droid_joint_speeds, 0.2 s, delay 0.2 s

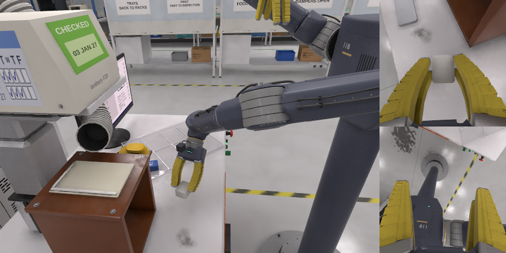R joints 123 32 -71 119 -95 132 -131, 345 -119 587, 0 0 -100, 0 -100 0, 110. L joints 85 -3 -123 71 -148 108 -73, 674 49 81, 35 57 -74, 85 -53 0, 42. Camera 707 668 691, -9 -86 -50, -99 13 -4

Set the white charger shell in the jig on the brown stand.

[0.00, 0.00, 0.00, 0.00, 0.00, 0.00, 0.00, 0.00, 0.42, 0.33, 0.02, 0.57, 0.03, -0.29, -0.30, 0.65]
